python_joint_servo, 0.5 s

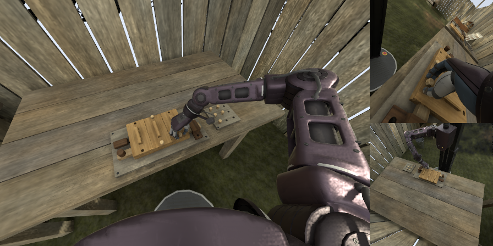R joints 93 35 -112 107 117 -43 -56, 396 -7 65, 0 0 -100, -34 94 0, 23, tips 12 22 105, 21 57 105, 6 58 105, -8 34 50, -18 33 46. Torso joints 645. Base. Camera 124 -7 536, 58 -4 -82, -7 -100 0
arm.servo_j([1.615, 0.606, -1.959, 1.866, 2.050, -0.758, -0.972])
arm.gripper.move(0.023)
arm.move_thumb(0.012, 0.022, 0.105)
arm.move_index(0.021, 0.057, 0.105)
arm.move_middle(0.006, 0.058, 0.105)
arm.move_ring(-0.008, 0.034, 0.050)
arm.move_little(-0.018, 0.033, 0.046)
torso.move(0.645)
base.move(0.000, 0.000, 0.000)

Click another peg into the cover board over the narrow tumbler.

arm.servo_j([1.647, 0.612, -1.940, 1.884, 2.066, -0.783, -0.949])
arm.move_thumb(0.013, 0.022, 0.104)
arm.move_index(0.020, 0.057, 0.105)
arm.move_middle(0.006, 0.057, 0.105)
arm.move_ring(-0.008, 0.034, 0.054)
arm.move_little(-0.018, 0.033, 0.048)
